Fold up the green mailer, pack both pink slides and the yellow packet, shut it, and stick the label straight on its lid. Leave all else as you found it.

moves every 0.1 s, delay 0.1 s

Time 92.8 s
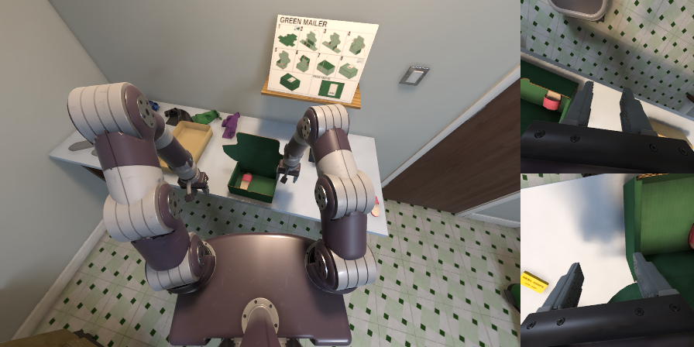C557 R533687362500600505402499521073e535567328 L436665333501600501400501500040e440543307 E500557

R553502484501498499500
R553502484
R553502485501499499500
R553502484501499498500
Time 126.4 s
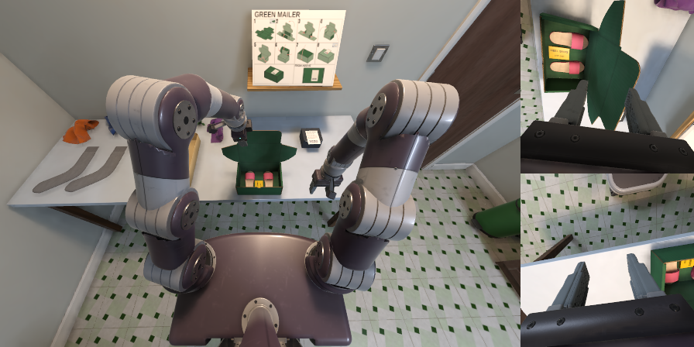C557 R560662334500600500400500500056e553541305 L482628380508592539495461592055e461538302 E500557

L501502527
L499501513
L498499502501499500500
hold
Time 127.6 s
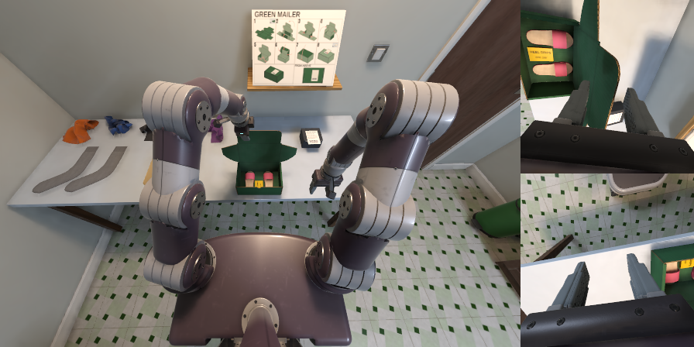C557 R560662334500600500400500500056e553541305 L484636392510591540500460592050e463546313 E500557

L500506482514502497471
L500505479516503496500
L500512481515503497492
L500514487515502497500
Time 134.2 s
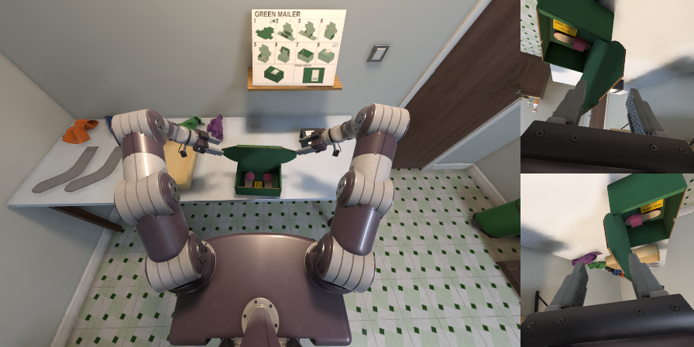C557 R544655389431569524469503405060e568567327 L452654388568569524469497595059e428569324 E500557

hold
R495503495502502500500 L505504502502502500500
R490508492503503500500 L510509505503504500500
R483515494503503500500 L516515506503503500500
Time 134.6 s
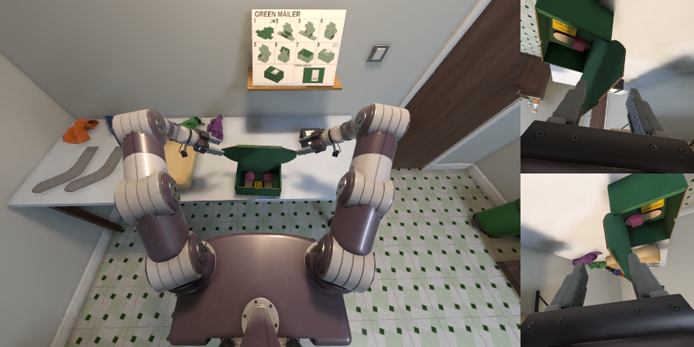C557 R543656388432568526468504405060e567567327 L453655388569569524470496595059e428570325 E500557

R479519499502503500500 L520519507502502500500
R481517502501502500500 L518517506
R486512503501501500496 L513512503501500500497
R492506499501502500500 L507506498501498500500
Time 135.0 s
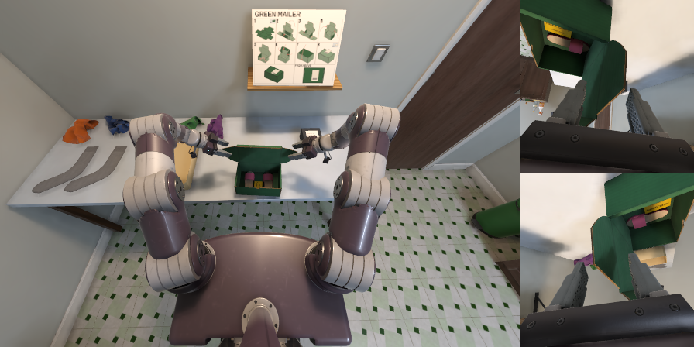C557 R535663388433568530464507407060e563569329 L460662392569568523474494596059e432576329 E500557

R497501494500504500477 L503501494500496500478
R498499491500506501500 L502498491500493499500
R497500489500508501463 L502499489501491499463
R497500490501512501500 L503499490501488499500
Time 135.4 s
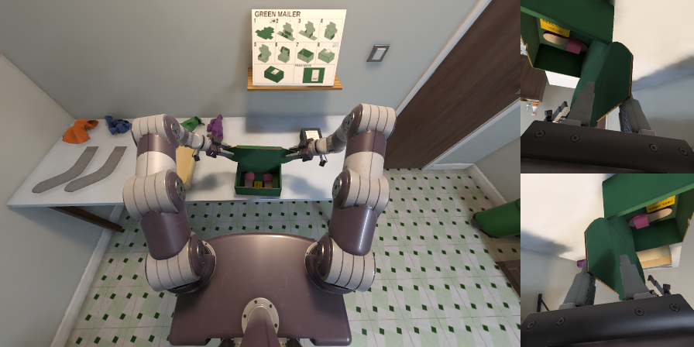C557 R533665387434567534460507409037e562568329 L462664390569568526470493595037e433575328 E500557

R497500492501516501500 L503500490501484499500
R496500493501517502500 L504500491501482498500
R495500493500517502500 L505500491500482498500
R494500494500517501500 L506499492500482499500
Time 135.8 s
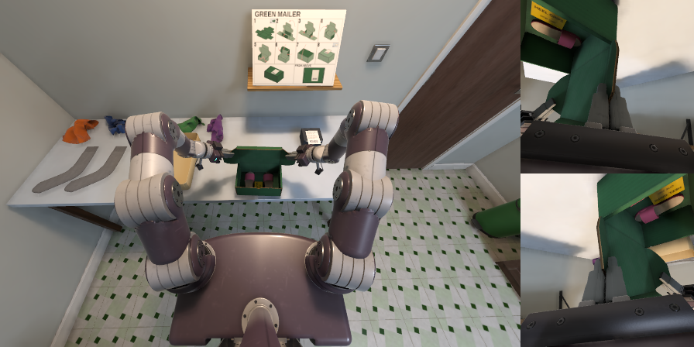C557 R532666383442565549440507420006e559564327 L464664386562566544447493585006e435569323 E500557

R494500495501517501500 L506499493501482499500
R494500495501517502500 L506499494501483498500
R493500496501517503500 L507500495501483498500
R493500496501516502500 L507500495501482498500
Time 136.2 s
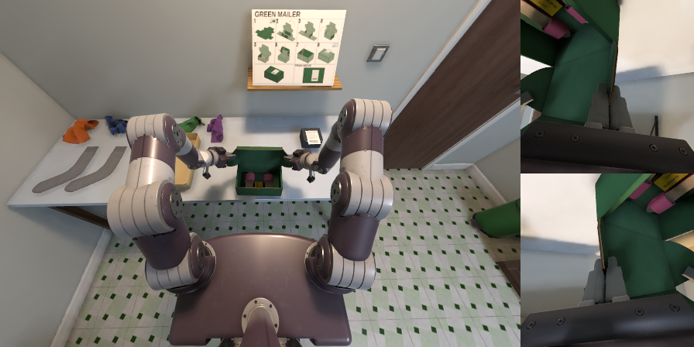C557 R530666381456564563421506439006e553562325 L465664383549564559426494567006e441566318 E500557

R493500497501516502500 L507499495501482498500
R493500498501517503500 L507499496500483498500
R492500498501517503500 L508499496501483498500
R492500498500516502500 L508499496501482498500
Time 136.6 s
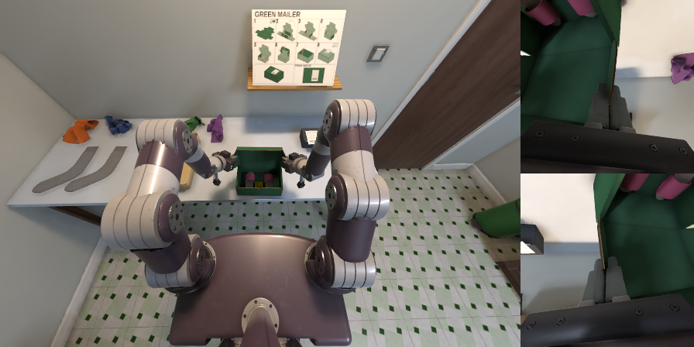C557 R528666380472562573408504461006e544562325 L467665381532563571411495545006e449565313 E500557

R492500499501516502500 L508499497501482498500
R492500500501517503500 L509499498501483497500
R492500500501517503500 L509499498501483497500
R492501498503515503500 L509499498502484498500
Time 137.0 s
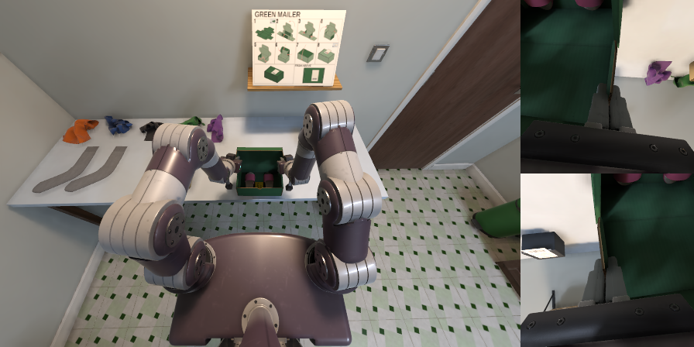C557 R526666379490562578401502487006e533562324 L470665380513561578402498518006e458566310 E500557

R492503496506514503500 L509501497503485498500
R494507492510508502500 L508504493508489497500
R497511489514502501500 L506507489512495498500
R498513487516497501500 L504509487515501499500
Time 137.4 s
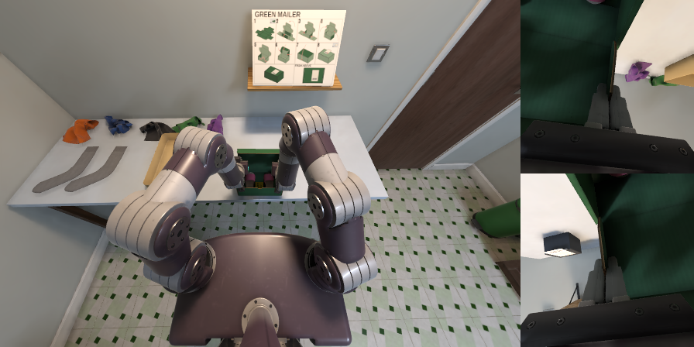C557 R524668377506554584400499507006e522567323 L472667377495556583400500494006e468569310 E500557

R499515488516495500500 L503512486516505500500
R499516489516495499500 L503513487516506501500
R499517490517496499500 L503515487516506501500
R498518490517496500500 L503517488516505501500
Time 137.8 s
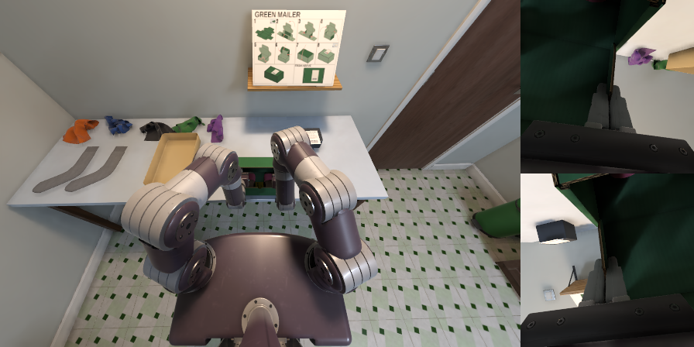C557 R524672372503535594400500503006e517587328 L472671373495536593400500495006e472585311 E500557

R498518491516496500500 L503517489516505501500
R498519492515496500500 L503518491516504501500
R497519493514497500500 L502519491515504500500
R497516494511497500500 L502517493512503500500
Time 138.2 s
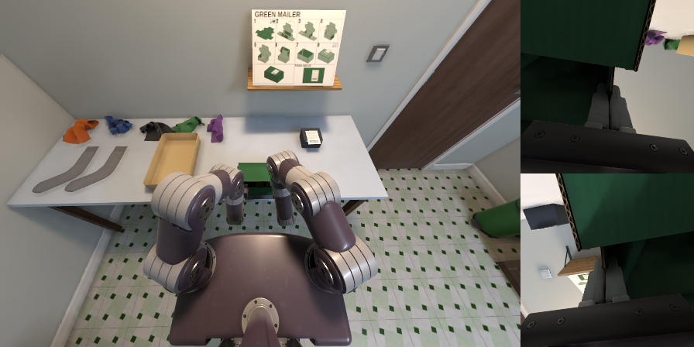C557 R525680367500505600400502500006e516613329 L472679368499506600400498500006e473608312 E500557

R497511495507497500524e510521480 L502513494508502500524e496529493
R497506495503498500500e510506481 L502508494503502500500
R498501495e505498490 L502502495
R499499494497498500500 L501499494498502501500
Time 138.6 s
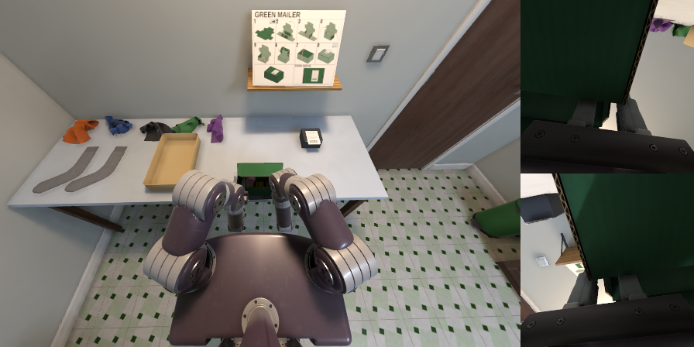C557 R524686365498490599400503499030e518625321 L472684365502491600400497501030e472622309 E500557

R500499492496497499500 L500499492497502502500
R501499488495497497500 L499498488495503503500
R503498485495496495500 L498498485494505504500
R506498486496492492500 L494498486496508508500
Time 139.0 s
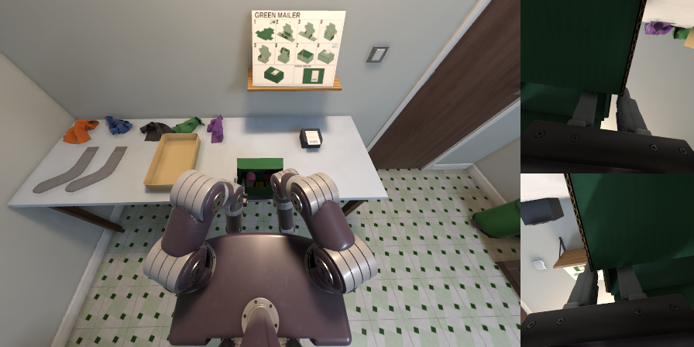C557 R524686362495496600400505495030e519623321 L472685361505496600400494505030e471620309 E500557

R511499489497488489500 L489499489497511511500
R518499493496487488500 L481499493496513512500
R524498497495487489500 L475497498494513511500
R528497502493487490500 L472493502492513510500
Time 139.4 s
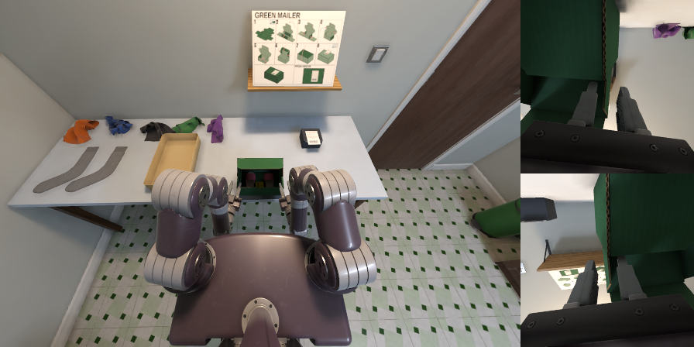C557 R528686358483503598403517482030e538619324 L468685357518503598403483518030e456615312 E500557

R530495506491487491500 L472489505491514509500
R526495513491486491500 L478483508490514509500
R520495520491485491507 L485478511490514509500
R515495524491485492500 L490474514490514509500
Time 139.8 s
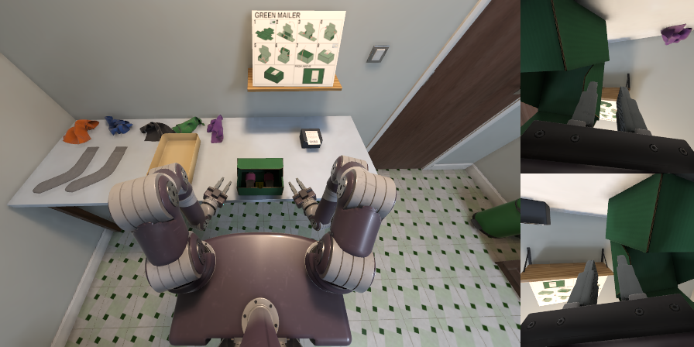C557 R541685360464520591413527459030e568606323 L456680359537522590414472542030e432600311 E500557

R513495526490485493513e507469487 L493472515490515509507
R512495527490485493500 L496468513492515509500
R511494526491485492507 L499463510493516508504
R511495526491486492500 L505458506495516508500
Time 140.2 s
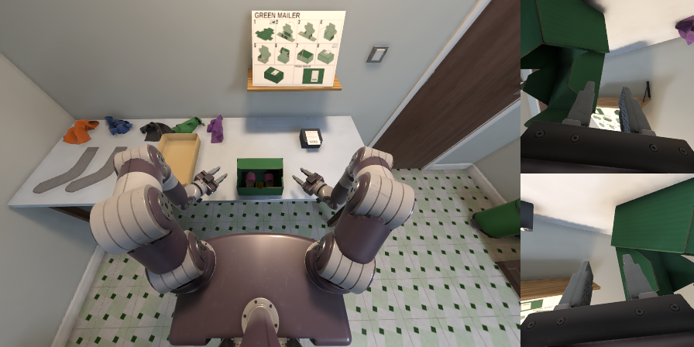C557 R546683370449534579426529440045e573593319 L453670364549537578427469561037e428579308 E500557

R511495527491486493507 L510454502498517509506
R511494527491486493500 L513452499499518508500
R511495525492486493508 L515452499500518507505
R509496520493489494500 L522457501500517508500
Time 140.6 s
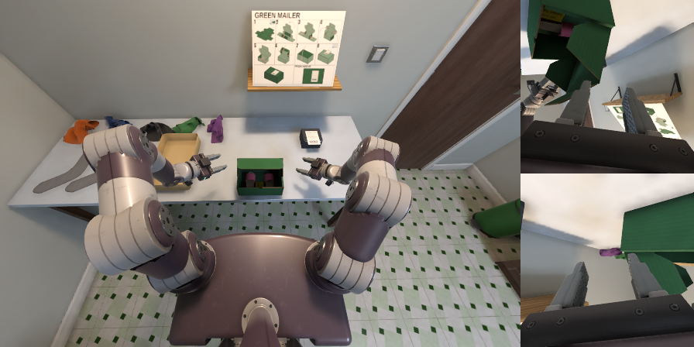C557 R551681384437552558447525419059e575588324 L457649366562550560451465580047e432559302 E500557

R506497514495493495503 L532464504500516508504
R503498507497496497500 L543477508500513508500
L550490510500510507500
L553495511500509507500
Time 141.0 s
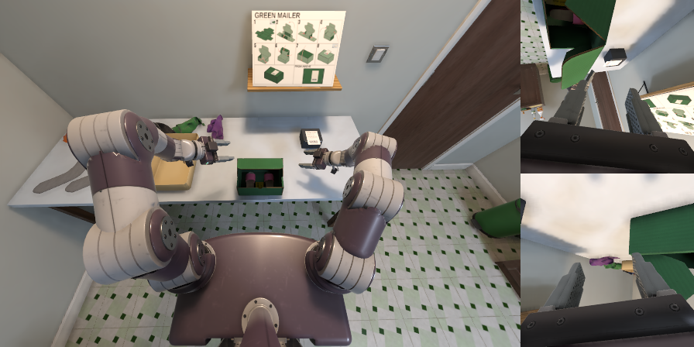C557 R554680391434561545459522411070e575589327 L470635368567558545475460588056e441549298 E500557

L553496512500508507500
L553497512501508506500
L551497511501508506504
L542497508500506505500
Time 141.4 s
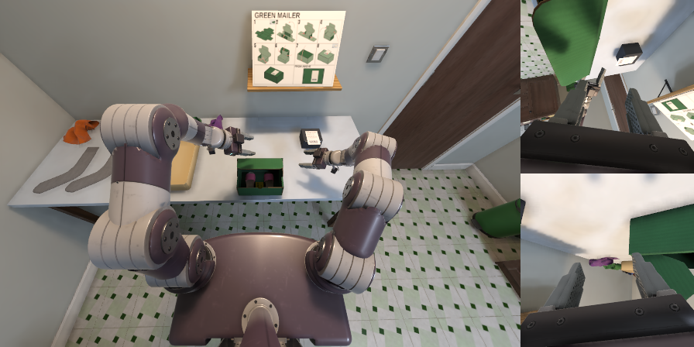C557 R554680391434561545459522411070e575589327 L493634373566566537491458590056e452548302 E500557

L530497506500504504500
L515498503
L504499500501501500500
hold
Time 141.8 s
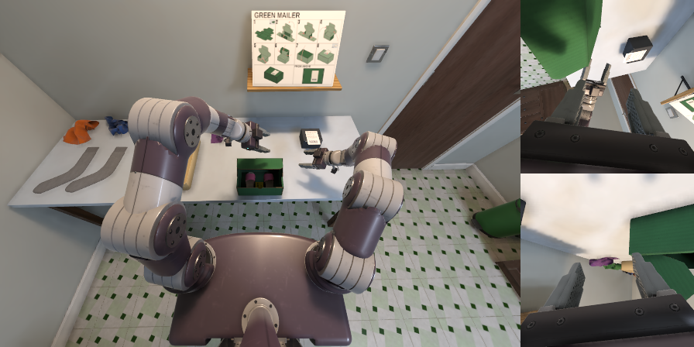C557 R554680391434561545459522411070e574589327 L506633376563570532500458591060e458549305 E500557

hold
hold
hold
R498498499
hold
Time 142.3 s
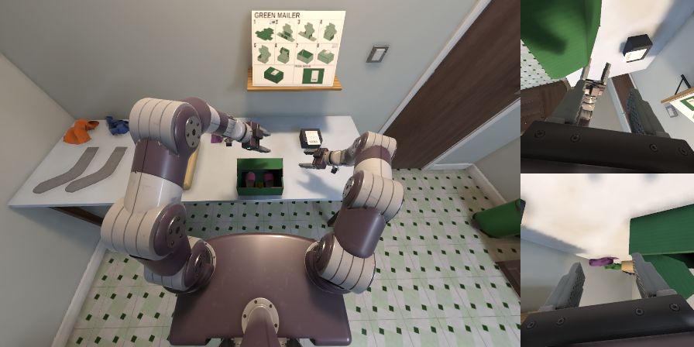C557 R554680391434561545459522411070e575589327 L507633376564570533500458591060e458549305 E500557

hold
hold
R490498504501497499500 L499502497
R479496510500493498500 L499505495
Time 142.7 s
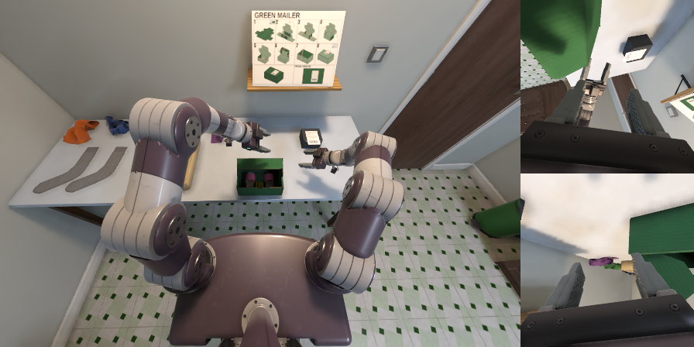C557 R553680391434561545460522411070e575589327 L507633376564570533500458591060e458549305 E500557

R468494516500490497500 L499508494
R461493520500487496504 L499510492
R457492521500486496500 L499512491
R457492521500486496500 L499512491500500499500
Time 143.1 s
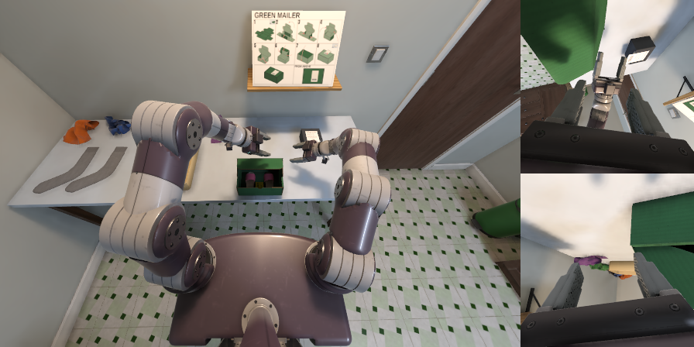C557 R539678399430564533477523406074e567590332 L507638373564570533500458591060e459550305 E500557

R457494521501486496500 L499512492
R457498520501487497506 L499512493500499500500
R458509515500491498500 L499513493
R460520509500495499500 L500514493
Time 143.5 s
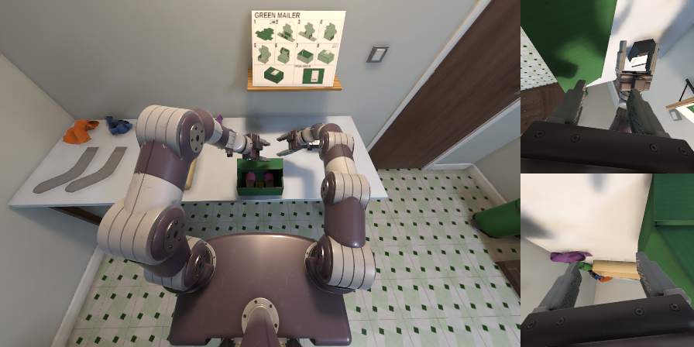C557 R522677407429567520496524403080e555599339 L507643370564569533499458591060e459552305 E500557

R462528505 L500516491
R465530502501500500500 L500519488
R474524499 L500521486
R483516496 L500522487
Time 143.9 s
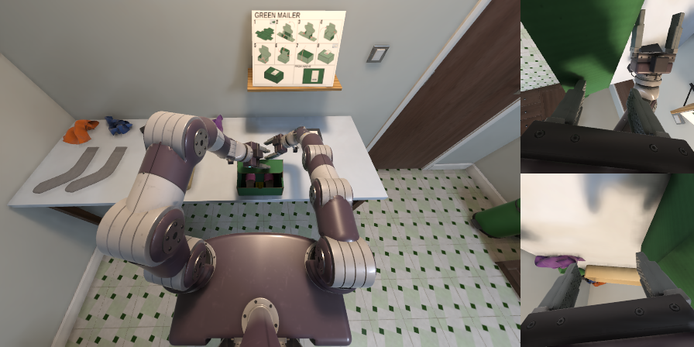C557 R504689410429569515502523403080e546614340 L507652366564569533499458591060e460556306 E500557

R487512495 L500523490
R488512495 L500523492
R490509496 L500524495500500500500
R494506497 L500525499
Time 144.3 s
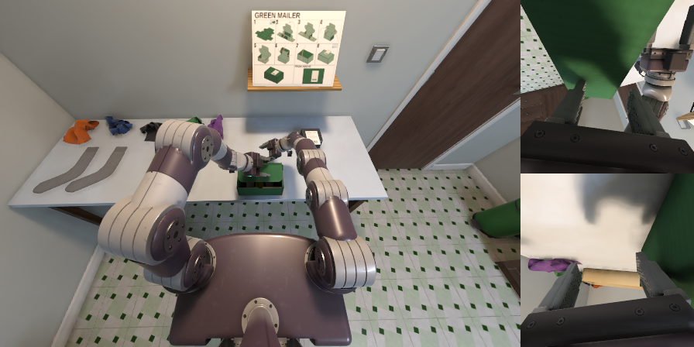C557 R498695409429569516501524403080e542620340 L507662363564569533499458591060e461562308 E500557

R497503498 L500525503
L500523505
L499519505
L499514503
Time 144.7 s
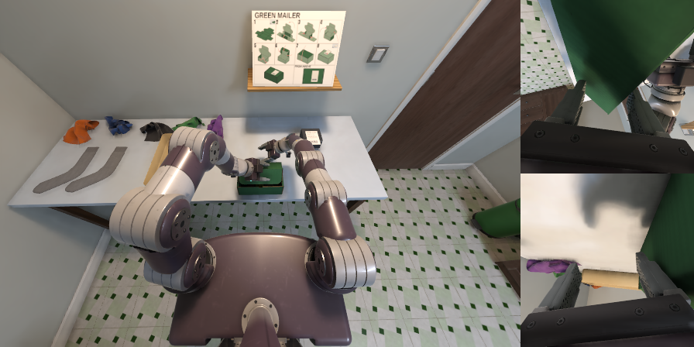C557 R497696409429569516501524403080e541621340 L507673364564570532499459591060e462571313 E500557

L499513500
L500513497501500500497
L500513494
L500513492499500500500
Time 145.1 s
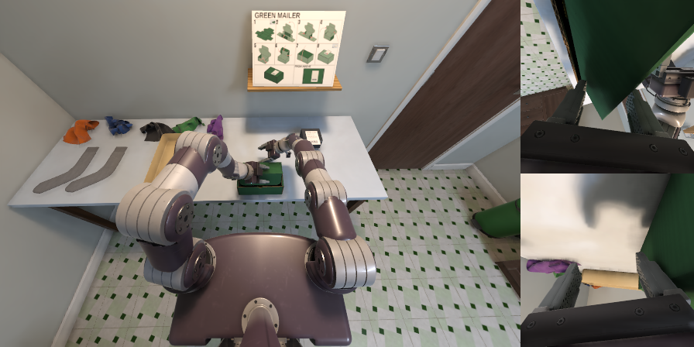C557 R497696409429569516501524403080e541621340 L507678364564569533499458591059e462576315 E500557

L500513489493500500500
L500511487488499501515
L500511484486500501500
L501511485485500500516
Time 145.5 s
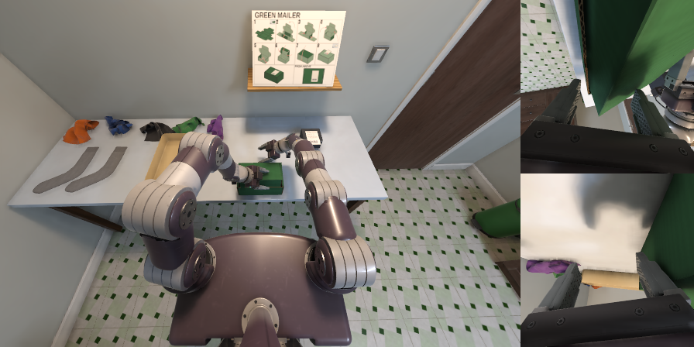C557 R497697408429569516501524403080e541621339 L507683359564573525499468595074e462579317 E500557

L500514487486500500500
L500515492489500500504
L500512495493500500500
L500508498
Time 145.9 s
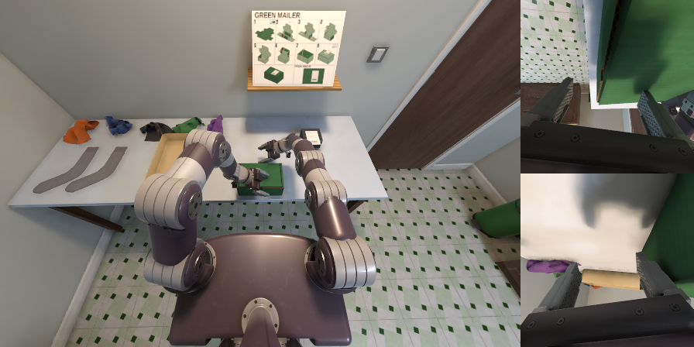C557 R497696408429569516501524403080e541621339 L507689356564576512499485599094e463581322 E500557

L500504498
hold
hold
hold
hold
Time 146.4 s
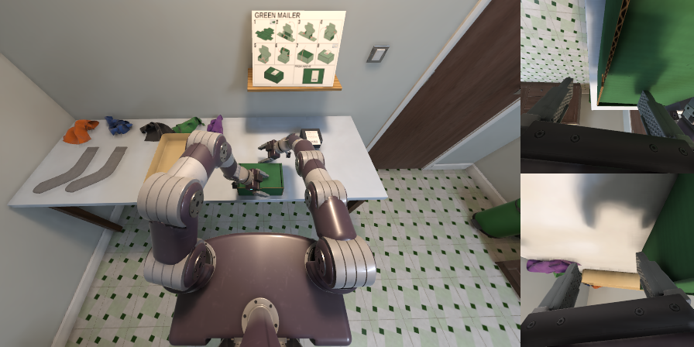C557 R497696408429568516501524403080e541621339 L507691356564576512499486599094e463583324 E500557

hold
R500499498
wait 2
R508491497 L500490498
R518482496 L498479499
R528473496 L491470506499500501500
R534467495 L482466512498500501490
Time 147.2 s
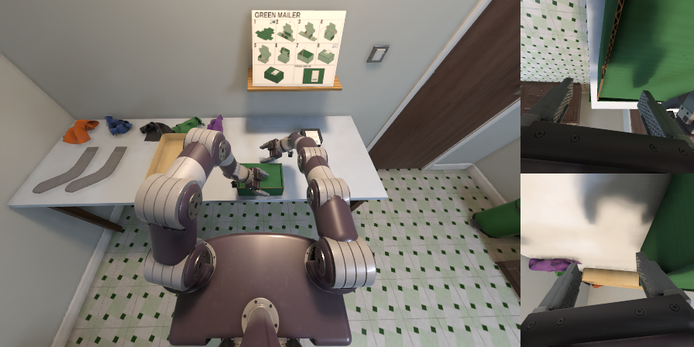C557 R501693408429568516501524403080e543615340 L507687355564576511499486599094e463579322 E500557

R538465496501501499500 L473471519496500502500
R540468497502502498500 L466479523495500503482
R541478499506503495500 L463483525495500503500
R541488502510505492495 L462483525496500503483
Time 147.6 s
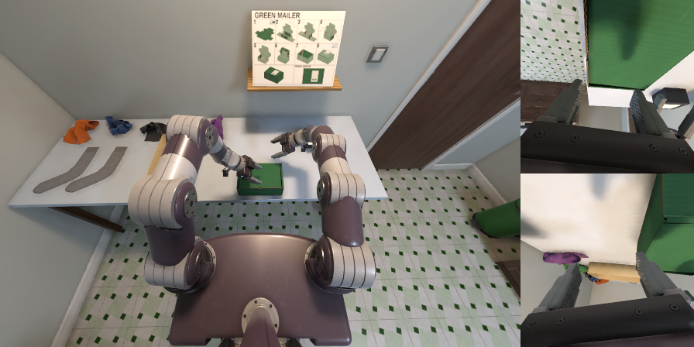C557 R517679407430569519499526404080e552599339 L496675363562578508499491600068e455570324 E500557

R538496503512507491500 L463483525496500503500
R534502504513507491494 L464483524495500503483
R533504505513507491500 L470486520496500503500
R533505505513508490495 L478490514498500502492
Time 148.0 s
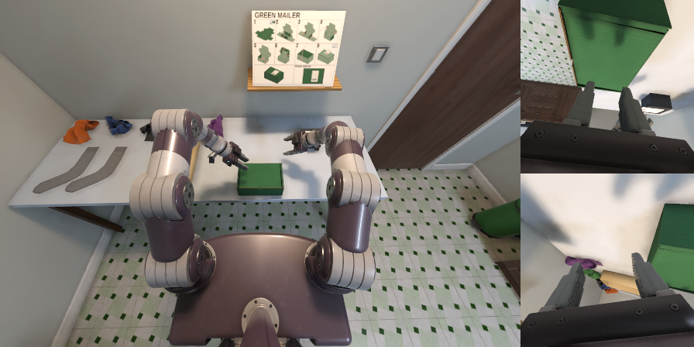C557 R533677408441572538495543410069e558590335 L480667374559581502499498600034e447570327 E500557

R532505504513508490500 L489494507
R532504504513508491495
R532504505513508491500
R532504505513508490495
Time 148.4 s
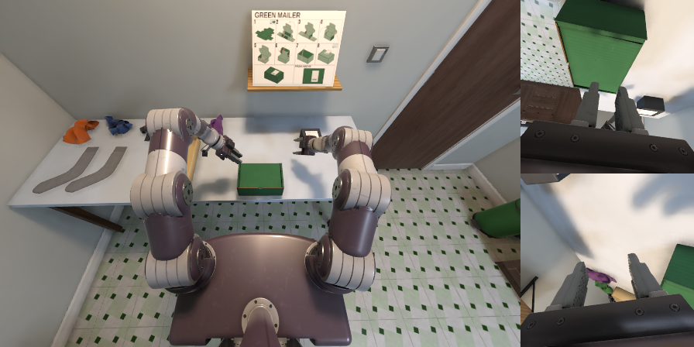C557 R548680411457569558492561421059e562589330 L474665378558582500499500600026e444570328 E500557

R532504505513508490500e503517485 Le501501501
R532504505513508490495
R532504505513508491500
R532504505513508491495
